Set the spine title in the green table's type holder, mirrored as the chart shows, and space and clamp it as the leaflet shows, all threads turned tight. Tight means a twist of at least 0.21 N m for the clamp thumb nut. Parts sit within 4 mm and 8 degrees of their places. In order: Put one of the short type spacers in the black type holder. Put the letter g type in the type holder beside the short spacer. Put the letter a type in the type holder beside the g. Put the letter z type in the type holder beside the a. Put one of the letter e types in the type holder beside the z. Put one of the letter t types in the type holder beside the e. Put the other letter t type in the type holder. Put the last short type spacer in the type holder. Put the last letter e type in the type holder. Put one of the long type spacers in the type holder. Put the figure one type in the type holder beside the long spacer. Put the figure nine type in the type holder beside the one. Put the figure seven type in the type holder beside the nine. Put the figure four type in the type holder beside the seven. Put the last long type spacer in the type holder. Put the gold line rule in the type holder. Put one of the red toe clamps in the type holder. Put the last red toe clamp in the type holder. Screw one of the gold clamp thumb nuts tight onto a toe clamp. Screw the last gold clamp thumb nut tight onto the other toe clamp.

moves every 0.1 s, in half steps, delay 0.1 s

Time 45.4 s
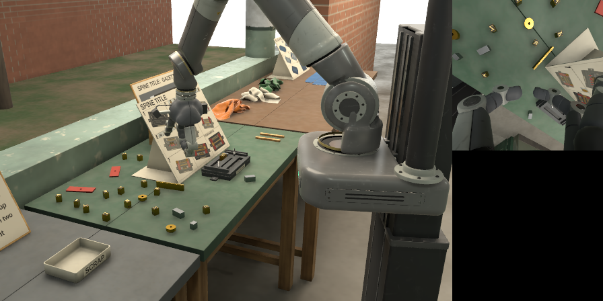C520 R472627587495599510458489590019t500478658i530624657m500520660r470625657e514490524

R487496409498404499500
R482506416498404499500
R476520429498406499500
R471536442498406499500
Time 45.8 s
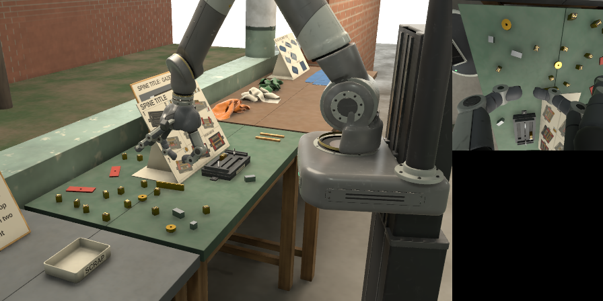C520 R468627567490599504408489537019t500478658i530624657m500520660r470625657e524483523

R462558457498404499500
R453578473499406502500
R452584484499416502500
R458576491497430501500
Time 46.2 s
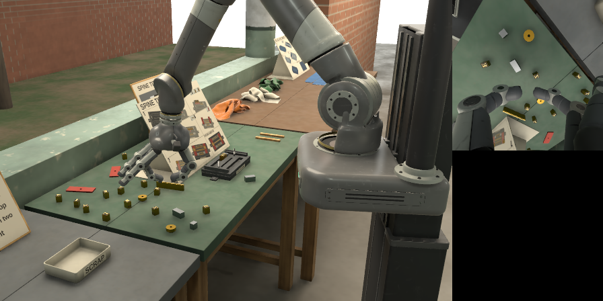C520 R459641558490599497407490466019t500478658i530624657m500520660r470625657e518490533

R467560497497448501500
R478544501499468502500
R484530502499482502500
R490522502499492502500
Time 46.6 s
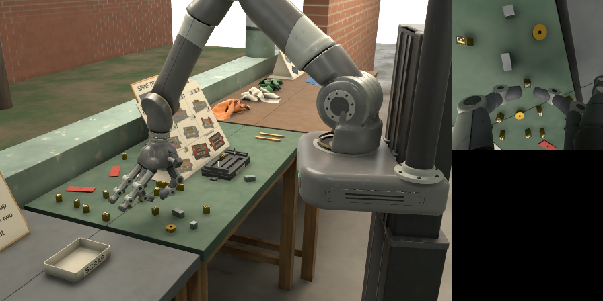C520 R453653557492599493424489435019t500478658i530624657m500520660r470625657e510502543

R495514502
R497504501502500501500
hold
R500500500
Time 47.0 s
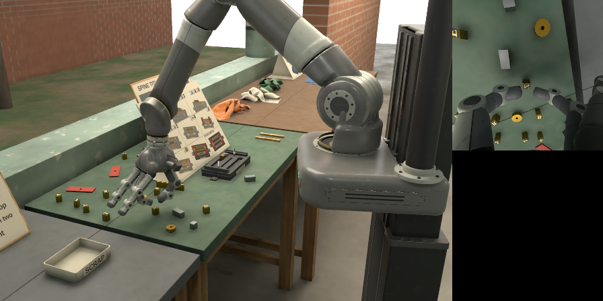C520 R452656558492599493426489433019t500478658i530624657m500520660r470625657e508504545

hold
hold
hold
R500512500500498500500
R500524500500494500500m500499499
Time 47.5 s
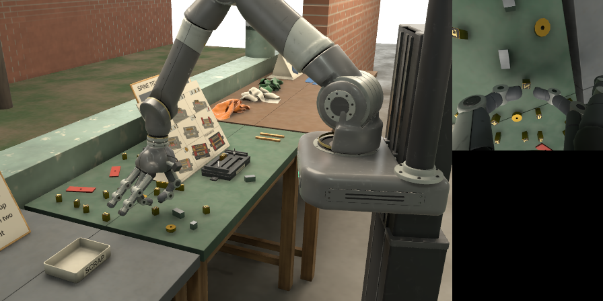C520 R452656558492599493426489434019t500478658i530624657m500520660r470625657e508504544

R500528500t500501500m500499500
R498524499t500504500m500496500
R499516497t500505500m500495500
Rm500495500
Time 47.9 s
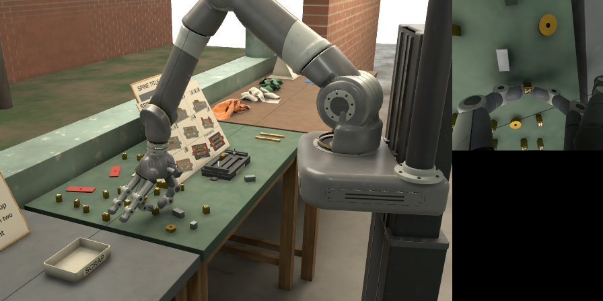C520 R451661558492599493428489432017t500479658i530624657m500519660r470625657e506508546

R500502500t500500499m500498499
Rt500502498i500496504m500494496r500495504
R500502500t500504497i500493506m500491494r500493506
Rt500505497i500493506m500490495r500492506
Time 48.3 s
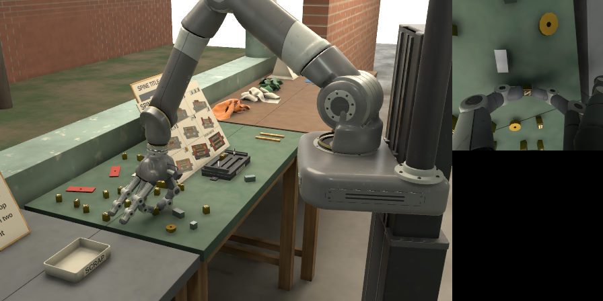C520 R451662558492599493428489432013t500480657i530624658m500517660r470623658e505509546

R502496501t500505498i500492506r500492506
R500480500i500492506r500492506
R502464501500502500500i500492506r500492505
R508452506499516502500i500492505r500492505
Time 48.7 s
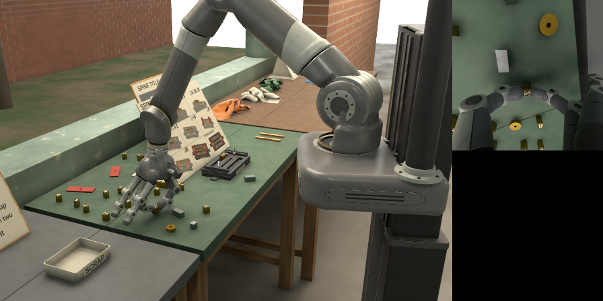C520 R451661558492599493428489432012t500481657i530614666m500516659r470613666e506508546

R517452516499538502500i500493504r500492505
R531468529497566501500i500495503r500492505
R542486538497590501500i500494503r500492504
R548492545499600502500i500494503r500492504
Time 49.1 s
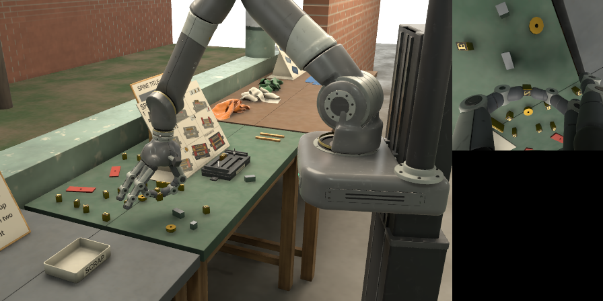C520 R455651561489599495411488456012t500481657i530605671m500516659r470604672e512500543

R550488550499600502500
R554484556499600502500t500506498i500495502r500496502
R556482561502602501500e492486457
R556480561502602501500i500496502
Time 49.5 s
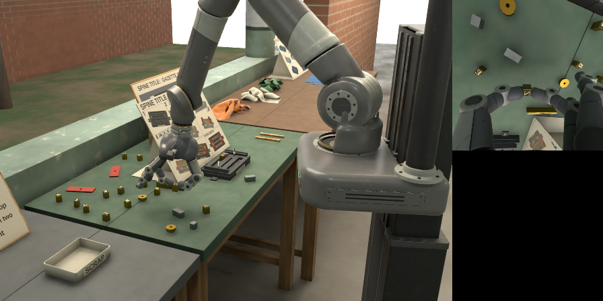C520 R467649573487599504406486532012t500481657i530599675m500516659r470596676e514495538

R554478562502600501500
R554480567503600499500
R550484572503600499500
R544488575505600498500
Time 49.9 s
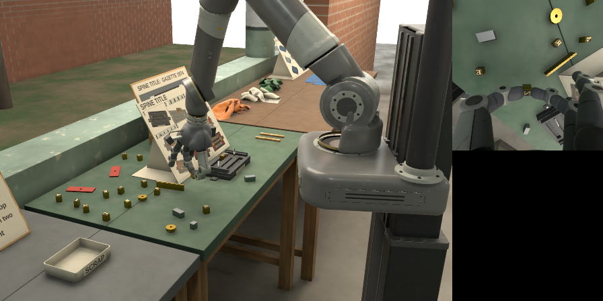C520 R479644587493599513457485589011t500481657i530595676m500516659r470595676e511494529

R540494580503600497500
R531498585503602497500
R526502592503600497500
R522508596503600497500
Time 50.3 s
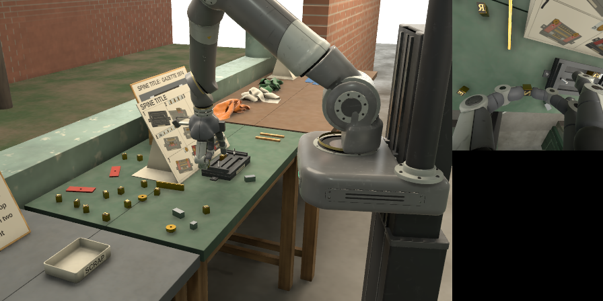C520 R488642605506599515534484593011t500481657i530595676m500516659r470595676e499505525

R520510600503600497500
R519512602503600497500
R517512601503600497500
R517512597503596499500
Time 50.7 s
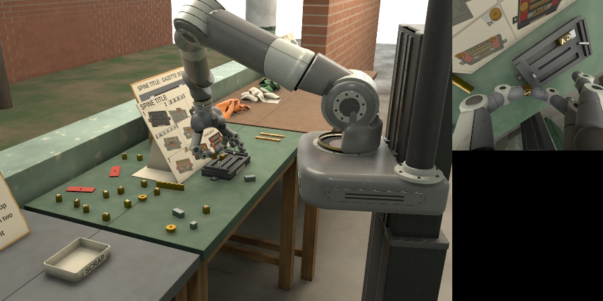C520 R493644627518598508589481542011t500481657i530595676m500516659r470595676e488528536

R517512588501588498500
R516512570500570500500
R512512553502550501500
R507512534502532501500
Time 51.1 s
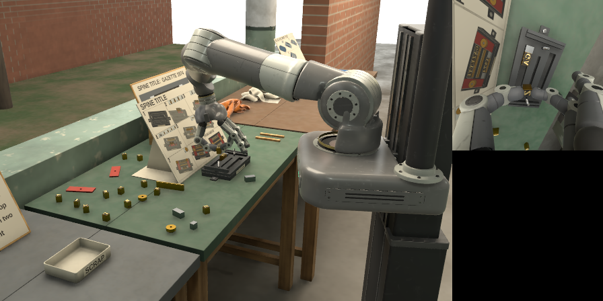C520 R497647646521598494595478478011t500481657i530595676m500516659r470595676e492548556

R503514519502520501500
R501514509
R500512504501502503500
R502508501
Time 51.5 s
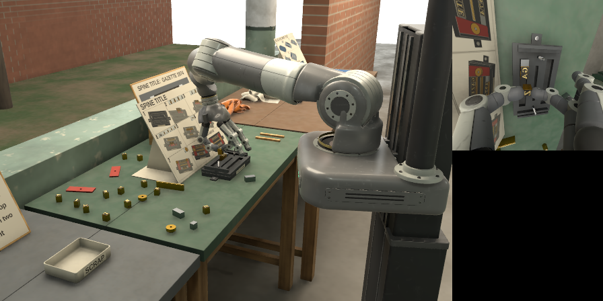C520 R498650651520598491589478461011t500481657i530595676m500516659r470595676e496554563

hold
R498498499500500500500
hold
hold
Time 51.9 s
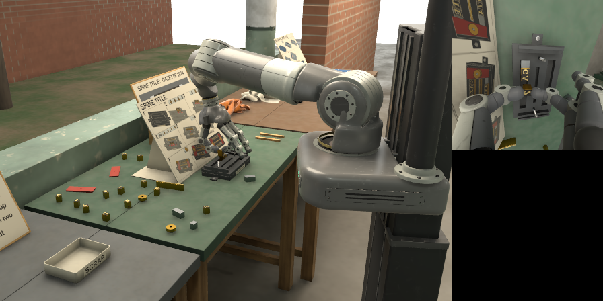C520 R498651651519598491589479460011t500481657i530595676m500516659r470595676e496554563

R502500501
hold
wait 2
R500510500501500498500
R500518500
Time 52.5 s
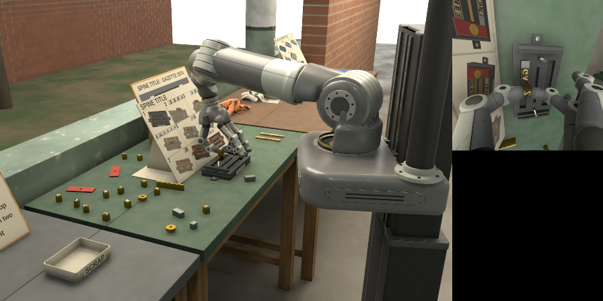C520 R498651651519598491589479460011t500481657i530595676m500516659r470595676e496554564

R498520499
R500516500
R498512499
R496508500502502501500
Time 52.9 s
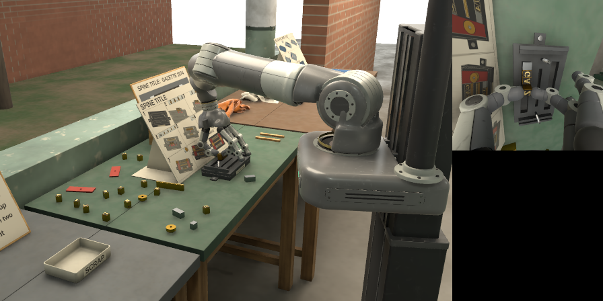C520 R498655651520598492589478460011t500481657i530595676m500516659r470595676e496557564

R500508500506502511500
R505512498509500519500
R508512501506500516500
R507512505503500508500t500506497m500492498
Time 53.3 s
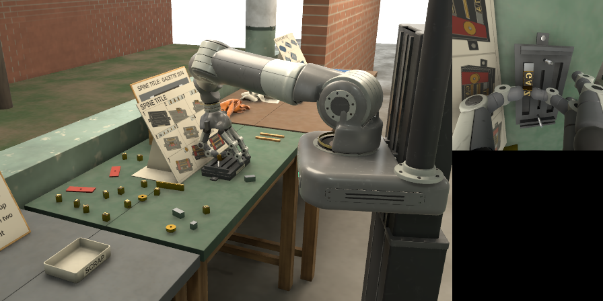C520 R497656651513599495590486459012t500481657i530595677m500516658r470595676e495554562

hold
hold
R504508500
hold
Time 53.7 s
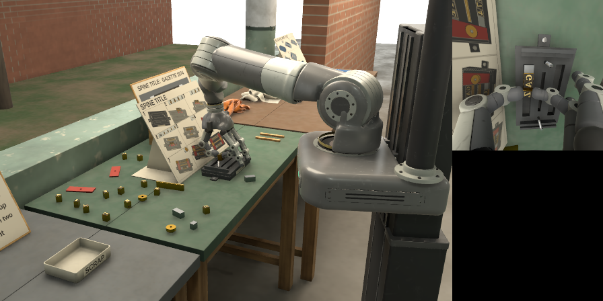C520 R498657652509600497591490459012t500482656i530595677m500517659r470595676e495552562

hold
R504498500
R504488500
R502480496496500494500
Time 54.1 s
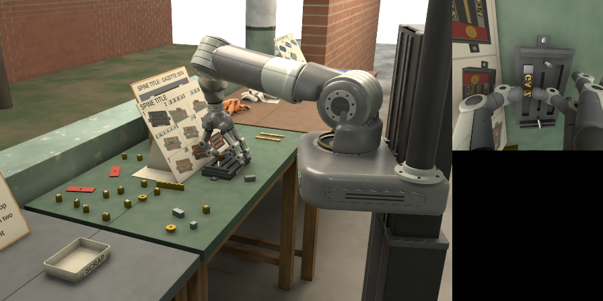C520 R498656652510599497591490459012t500482657i530595677m500517660r470595676e496552562

R498476495494498489500m500490495
R497484497496498489500
R499492497496500494500
hold
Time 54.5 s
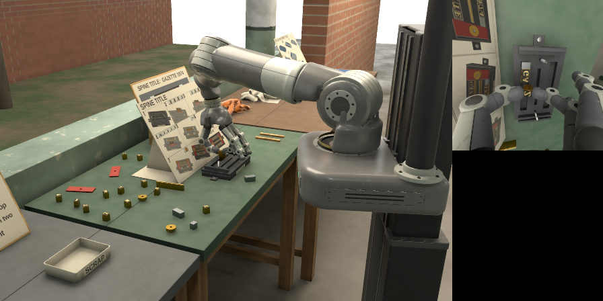C520 R498652651516599494590483460012t500482657i530595677m500517660r470595676e496552562

hold
R500500500501500498500
hold
R500498500500500500500
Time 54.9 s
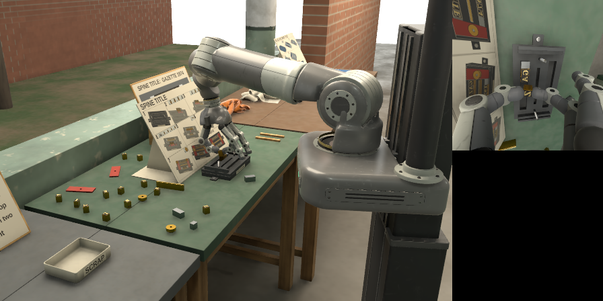C520 R498652651517598493590482460012t500482657i530595677m500517660r470595676e496553563

hold
hold
hold
R498508499507498518500e492482483
R496516498514496532500e492460479
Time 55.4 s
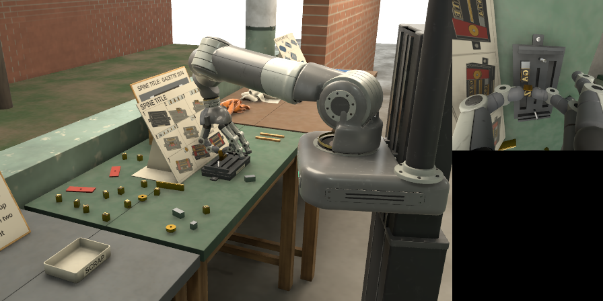C520 R498652651517598493590482460012t500482657i530595677m500517660r470595676e496553563

R499516497512496523500
R501516498
R497514501
R495508502501500503500
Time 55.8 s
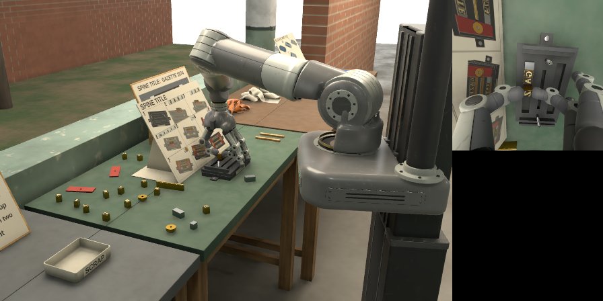C520 R497656651502600501592499462012t500482657i530595677m500517660r470595676e495548560

R498504499505500509500
R503506499507500514500
R503506503504500511500
R503504508501500507500
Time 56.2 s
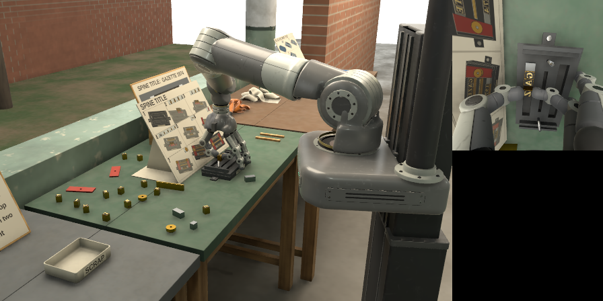C520 R497657651497600503592504462012t500482657i530598675m500517660r470597675e495546560

hold
hold
R497500501502500501500
hold
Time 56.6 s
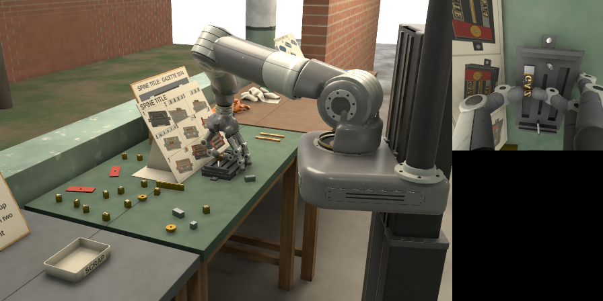C520 R498658652494600504592507461012t500482657i530598675m500517660r470597675e496546561

hold
Rt500504498i500497501m500492496r500498501
Rt500501500i500499500m500497499r500499500
Rt500499500i500500501m500501500r500499500
Rt500498500i500500501m500502500r500499500
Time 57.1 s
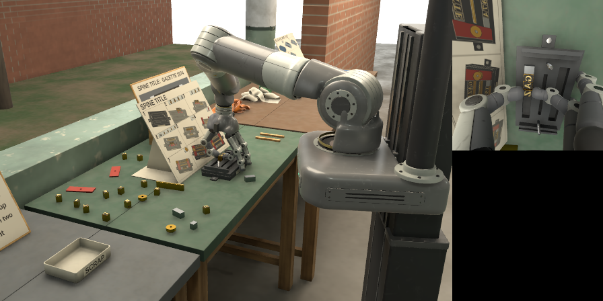C520 R498658652494600504592507461012t500481657i530598675m500517660r470598675e496545561

Ri500499501r500499501
Ri500500499r500499501
R500500500
R500498500i500498501r500498501
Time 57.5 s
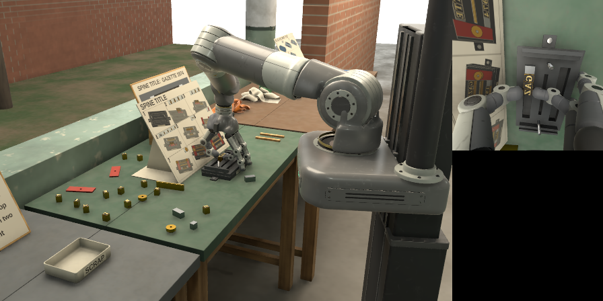C520 R497658652494600504592507461016t500480657i530600674m500519660r470599674e496545561

R500494500i500497502
R500478500r500497501
R500462496500498500500t500499500m500501500
R498450469498490499500r500498501
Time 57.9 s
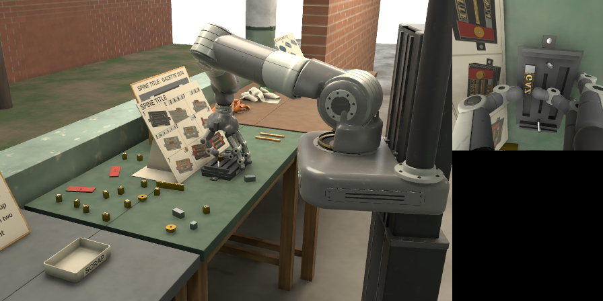C520 R497655652494600504592508461016t500480657i530599675m500519660r470598675e496544560

R494448439497480497500i500509495r500509496
R488464406498470495500i500515491r500519490
R485482383499462493500t500499501i500516490m500501500r500520488
R485494374497460492500i500515489r500515489
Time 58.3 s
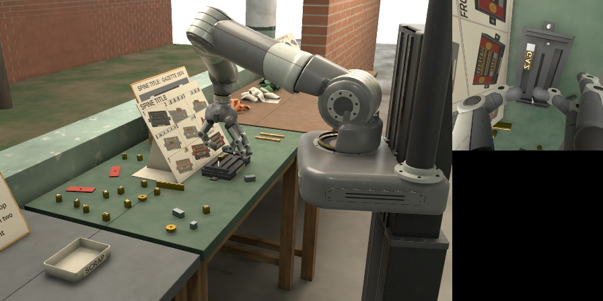C520 R496646640495600503597506475018t500479657i530605671m500520660r470606671e493531550

R486498372497460492500t500499501i500513490r500510492e485452409
R487500373497458492500r500507494e489456408
R486500372497458492500t500499500i500505496
R486500372499460493500i500502498r500502498
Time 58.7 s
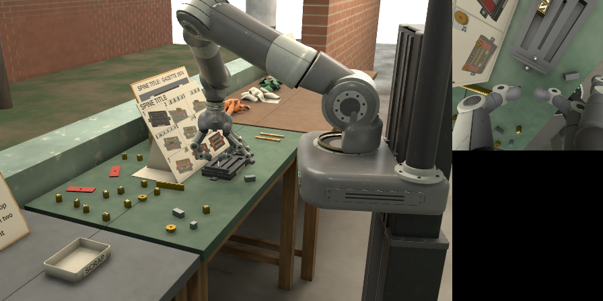C520 R493645612499600502600501506019t500478658i530622659m500520661r470622659e490519529

R487502373499460493500
R487506373499460491500r500501499
R486510376501460492500
R487520390501464494500
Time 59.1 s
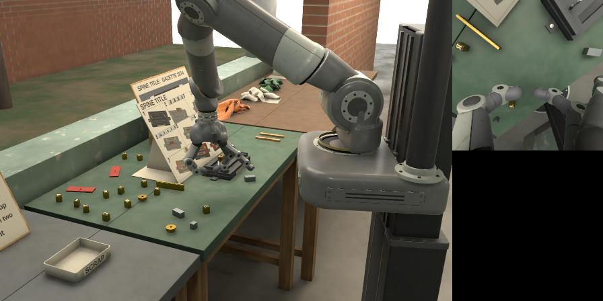C520 R490645583503600502593496537020t500477658i530624657m500521661r470624657e493510509

R490532406500470496500
R495536435499480497500
R500534459499488497500
R503528477
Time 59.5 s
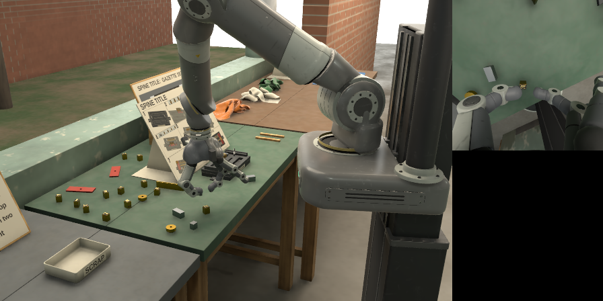C520 R488651563506600504582493557020t500477658i530624657m500521661r470624657e494507496

R503520488500498500500
R502510494
hold
hold
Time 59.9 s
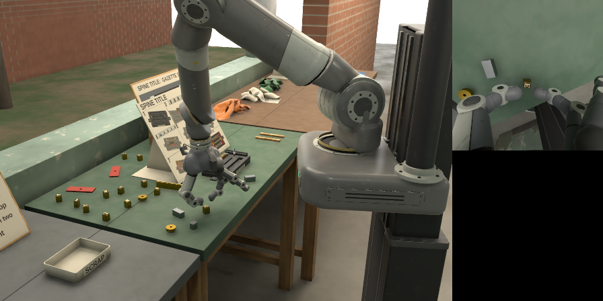C520 R489656560507600505580492559020t500477658i530624657m500521661r470624657e493509495

hold
hold
R499512502500506500500
R500524504500510500500m500499499
R500528504t500502499i500498502m500496498r500498502
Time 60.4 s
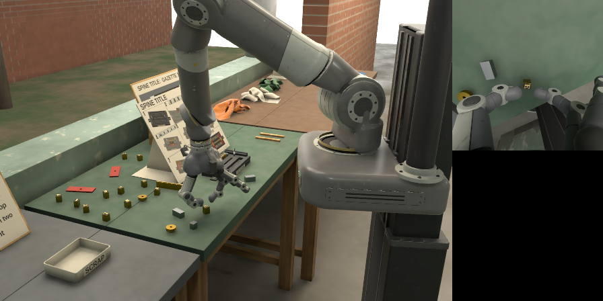C520 R489658560507600504582492557020t500477658i530624657m500520660r470624657e492510496

R501524503500502500500t500503500i500501500m500496500r500501500
R502516501t500505500m500496500
Rm500496501
R500502500t500499500m500498499
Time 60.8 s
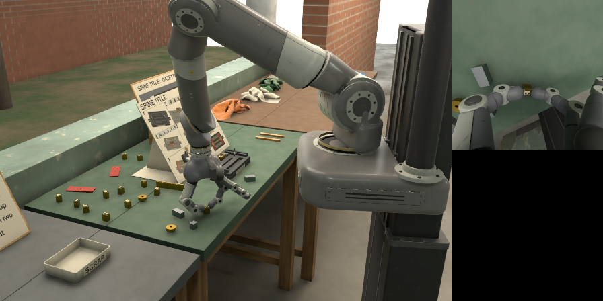C520 R489662560507600504583492555014t500480658i530625657m500517660r470625657e490514498

Rt500501499i500498502m500494497r500498502
Rt500504497i500494505m500491495r500494505
Rt500505497i500490508m500491495r500491508
R500498500t500506498m500490496r500492507
R500482500t500506498i500492506r500492506
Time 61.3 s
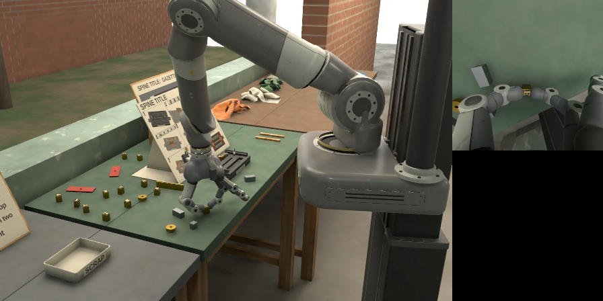C520 R489662560507600504583492555012t500480657i530618663m500515659r470619662e490514498

R499462502500502500500i500492505r500493505
R501442509500504500500i500492505m500490495r500495504e523470477
R503432523500508500500i500492505r500495503
R506438557501518498500i500492505r500498501
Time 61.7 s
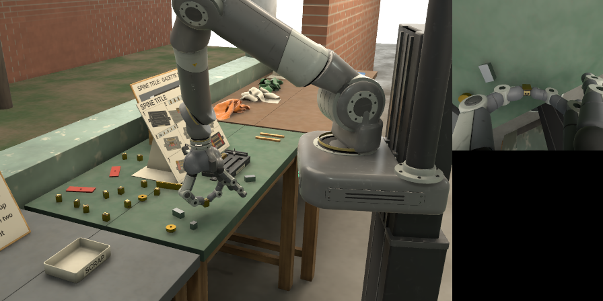C520 R489654561506600504584492554012t500481657i530608670m500515660r470610669e493510495

R508450593502530496500
R509470615501536494500
R509484621501538494500
R510494624501540494500
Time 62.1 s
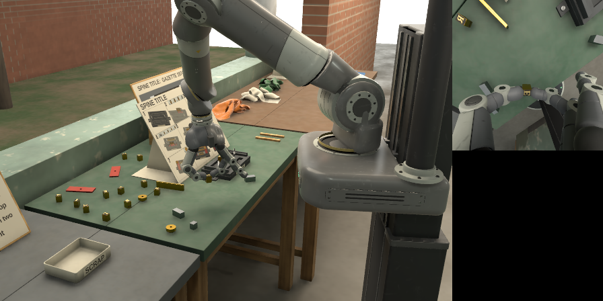C520 R490643579510599504593490536011t500481657i530600674m500515660r470603673e492511502

R510498624502540494500
R511500622502538496500
R511500622502538496500
R512502625502540496500
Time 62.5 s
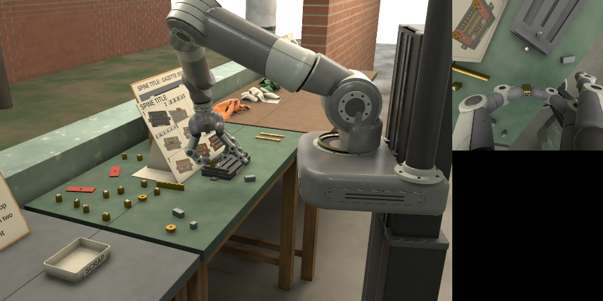C520 R492642606515599500599485506011t500481657i530600675m500515660r470603673e486524521

R511504622500540496500
R511506616500536496500
R510510609502534496500
R507518584501526498500
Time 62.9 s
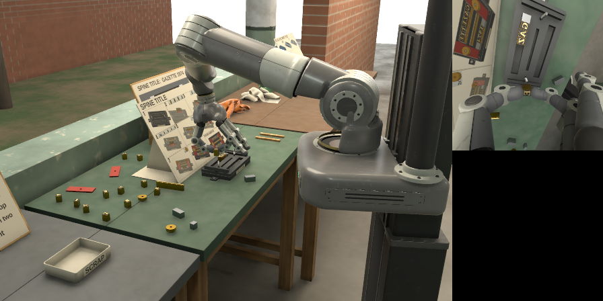C520 R495643633519598494595480476011t500481657i530600675m500515660r470603673e488539545

R504526556502518501500
R502524531502510501500
R498520514
R498516506
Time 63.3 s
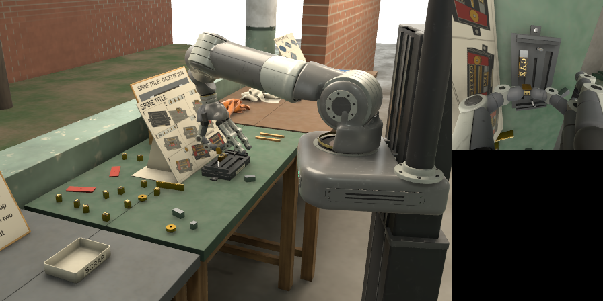C520 R497648647520598491590478462011t500481657i530600675m500515660r470603673e494550560

R499514502501500503500
R500508500
R500502500502500501500
hold
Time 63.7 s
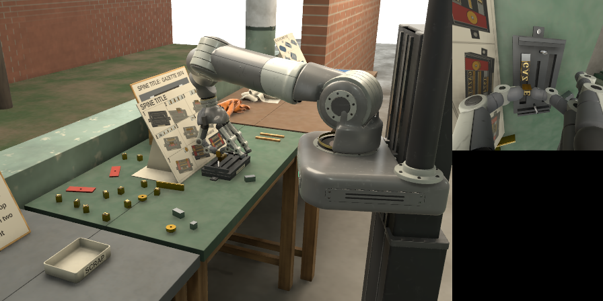C520 R497651648519598491590479461011t500481657i530600675m500515660r470603673e495552561

hold
hold
hold
hold
R501508498498500499500
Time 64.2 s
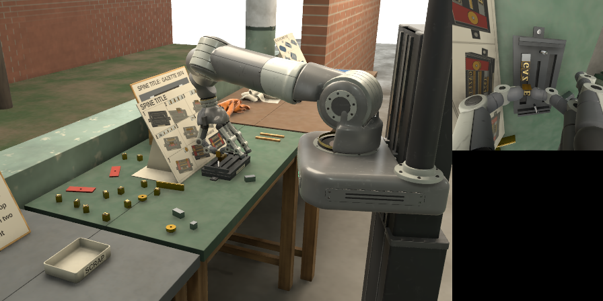C520 R496651648519598492590479461011t500481657i530600675m500515660r470603673e494552561

R499516497
R498520499499502497500
R498518499
R498512499500500500500
